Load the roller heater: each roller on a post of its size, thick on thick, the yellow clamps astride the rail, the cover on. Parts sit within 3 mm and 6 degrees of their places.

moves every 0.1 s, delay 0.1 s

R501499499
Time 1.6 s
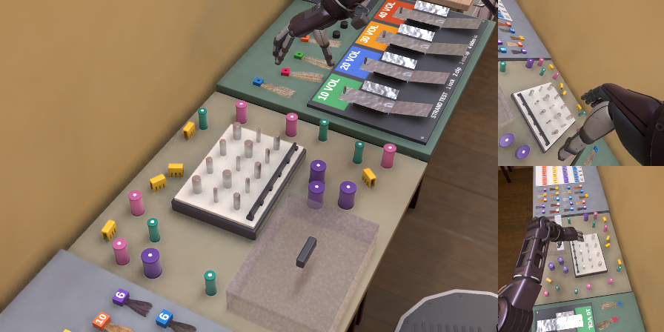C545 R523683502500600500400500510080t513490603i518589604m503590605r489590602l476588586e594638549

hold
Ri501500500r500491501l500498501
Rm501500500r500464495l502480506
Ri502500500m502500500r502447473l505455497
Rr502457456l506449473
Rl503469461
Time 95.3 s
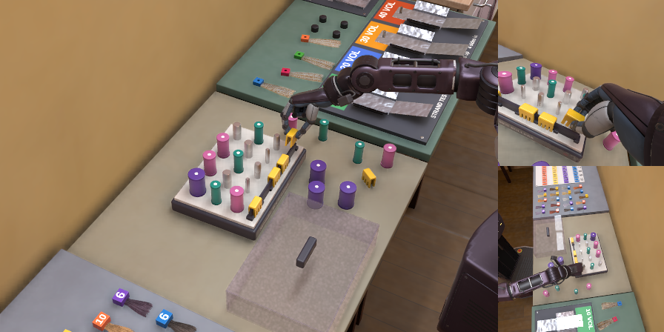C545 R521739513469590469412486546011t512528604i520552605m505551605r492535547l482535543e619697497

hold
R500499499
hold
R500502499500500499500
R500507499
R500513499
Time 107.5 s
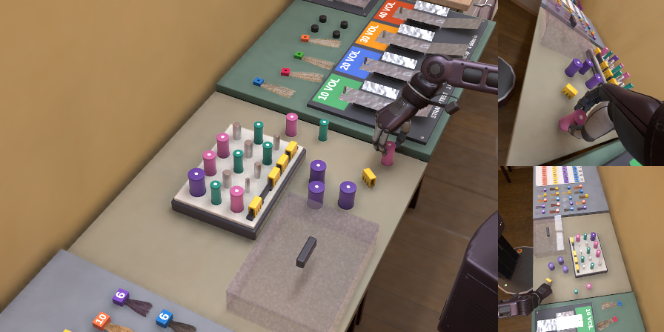C545 R575749514500600501409500459023t513522604i520557605m506557606r492534553l482533548e651700492

R450477486r500500498l500500498e464487511
R444479484r500500498l500501498e457485511
R441480483r500500498e453485509
R441482483
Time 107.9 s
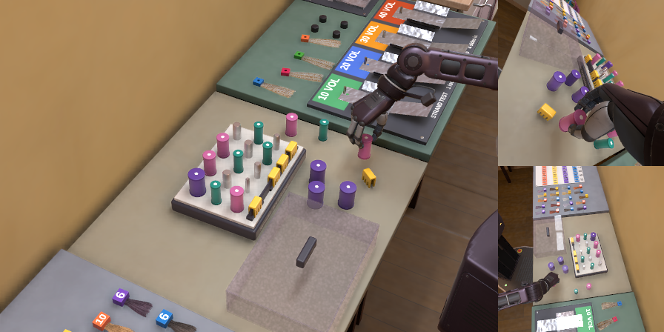C545 R555740509500600501409501459022t513521604i520556605m505557605r492534550l482534545e634695496

R441482483i500496499r500501498l500501498
R441483483
R441483483t501511498i499495499m500494498
R440484483t501512497m500493497r500501499e442489492
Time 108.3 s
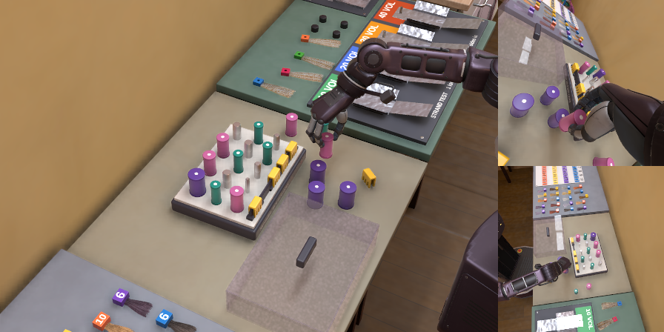C545 R535734504501600500409501459022t513521604i520556605m505557605r492535548l482535544e619692497

R441485483t501513497i499494499e443489487
R444487483
R450490485500500500500r499501499
R461494488
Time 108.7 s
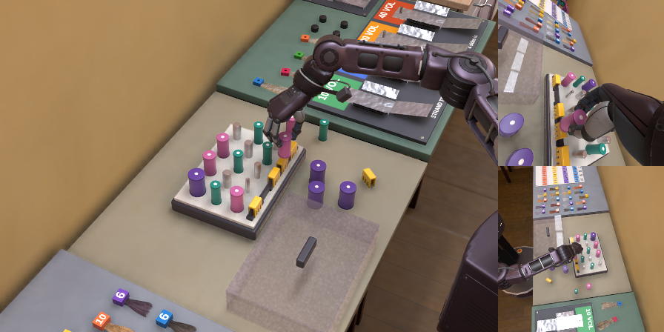C545 R513729497501600500409501459022t513522604i520556605m505556605r492536547l482535543e597689492

R474499492
R486502495
Rt500509498i500497499m500495499
hold
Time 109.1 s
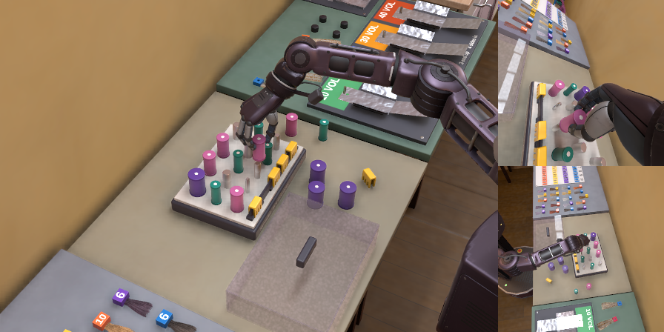C545 R501728494501600500409501459022t513522604i520556605m505556605r491536547l482535543e584689487

hold
R501504499i499496499
R501510499500500501500
R501514499
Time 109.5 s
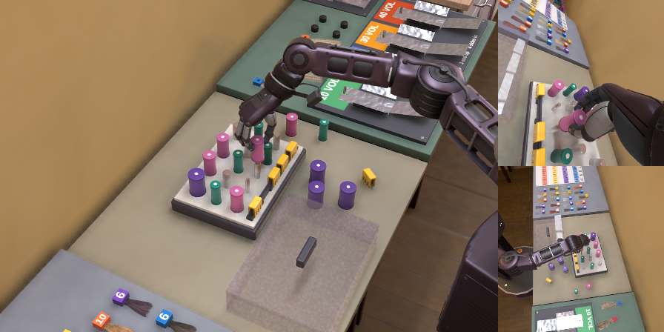C545 R501729494500600500409500459022t513522604i520556605m505557606r491536547l482535543e584689487

R501514499
R500517498
R500521498
R500523499e500508501
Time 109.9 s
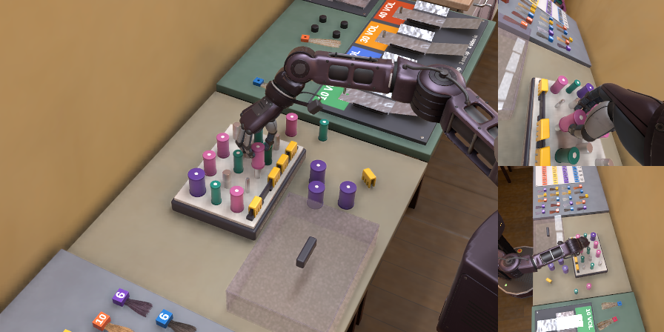C545 R501734494500600500409500459022t513522604i520556605m505557606r491536547l482535543e585693488

R500520499e499509501
R500512499e501504500
Re501503500
hold
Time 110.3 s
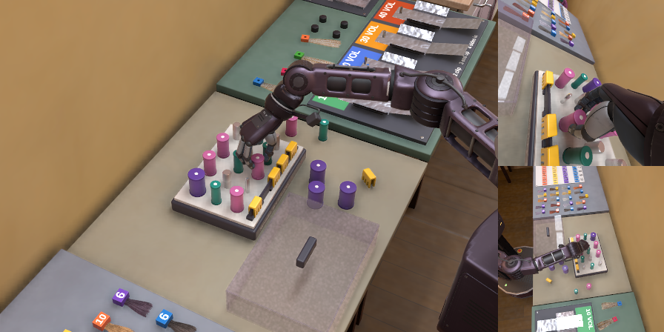C545 R501742494500600500409500459022t513522604i520556605m505557606r491536547l482535543e585696488

hold
hold
R500500499t500504499i500498499m500497499
R500501499t500501500i500499500m500499500
